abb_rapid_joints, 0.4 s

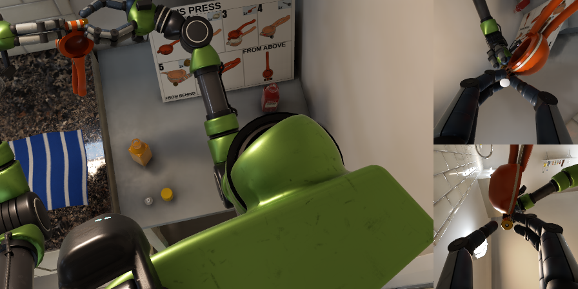R joints 21 11 98 91 -50 -156, 634 -199 482, 29 92 27, -95 31 -3, 26, tips 0 -22 145, 12 21 147, -12 21 147. L joints -15 43 81 37 -90 -106, 650 -137 501, -25 -92 -30, 74 2 -67, 5, tips 0 13 145, 12 -7 146, -12 -10 145. Torso joints 819. Base. Camera 8 -57 1347, 26 -20 -94, -61 -79 0
T_ROB_R: MoveAbsJ [20.9,11.3,98.3,91.1,-49.9,-156.4], vmax, fine, tool0;
T_ROB_R: g_MoveTo 26.3;
T_ROB_R: Set_thumb [0.0,-22.2,145.1];
T_ROB_R: Set_index [11.5,21.4,146.8];
T_ROB_R: Set_middle [-11.5,21.0,146.9];
T_ROB_L: MoveAbsJ [-15.0,43.3,81.3,36.5,-89.9,-105.8], vmax, fine, tool0;
T_ROB_L: g_MoveTo 4.5;
T_ROB_L: Set_thumb [0.0,13.4,144.6];
T_ROB_L: Set_index [11.5,-6.8,145.9];
T_ROB_L: Set_middle [-11.5,-9.6,145.5];
Set_torso [819.2];
Set_base [0.0,0.0,0.0];

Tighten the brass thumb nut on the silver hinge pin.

T_ROB_R: MoveAbsJ [20.8,11.1,99.0,89.8,-49.9,-154.9], vmax, fine, tool0;
T_ROB_R: g_MoveTo 11.2;
T_ROB_R: Set_thumb [0.0,-15.4,146.1];
T_ROB_R: Set_index [11.5,13.1,146.8];
T_ROB_R: Set_middle [-11.5,10.9,146.9];
T_ROB_L: MoveAbsJ [-14.9,43.3,81.1,37.1,-89.4,-106.7], vmax, fine, tool0;
T_ROB_L: g_MoveTo 0.0;
T_ROB_L: Set_thumb [0.0,-5.4,135.7];
T_ROB_L: Set_index [11.5,5.8,140.1];
T_ROB_L: Set_middle [-11.5,10.0,135.4];
